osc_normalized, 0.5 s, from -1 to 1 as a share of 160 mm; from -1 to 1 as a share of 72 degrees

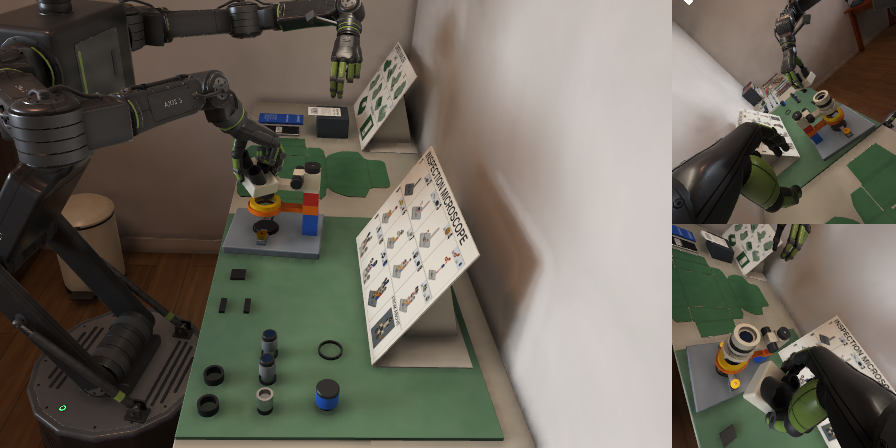R 462 -81 248, 0 -1 -100, 71 71 -1, 52, tips 15 12 125, 24 78 126, 6 79 125, -10 43 56, -22 42 51. L 569 292 313, 2 -18 -98, -9 98 -18, 51, tips 15 -14 124, 24 -80 125, 6 -80 125, -10 -41 66, -21 -39 59. Base. Camera 754 -1055 778, -10 84 -54, 99 16 6

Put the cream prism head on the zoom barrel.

[-0.031, 0.265, 0.078, -0.059, -0.039, -0.189, 0.22, 0.000, 0.000, 0.000, 0.000, 0.000, 0.000, 0.000, 0.000, 0.000, 0.000, 0.000, 0.000, 0.000, 0.000, 0.000, -0.045, 0.021, -0.052, -0.063, -0.013, 0.050, -0.06, 0.000, 0.000, 0.000, 0.000, 0.000, 0.000, 0.000, 0.000, 0.000, 0.000, 0.000, 0.000, 0.000, 0.000, 0.000, 0.000, 0.000, 0.000]
